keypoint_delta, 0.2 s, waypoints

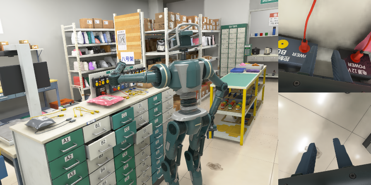R 624 931 1811, 1 100 0, -100 1 -6, 34. L -238 372 1821, -37 89 27, -60 -1 -80, 29. Base. Camera 1515, -1 24 97, 100 6 0

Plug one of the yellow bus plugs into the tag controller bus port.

R500500500 L542499536502500502503500501
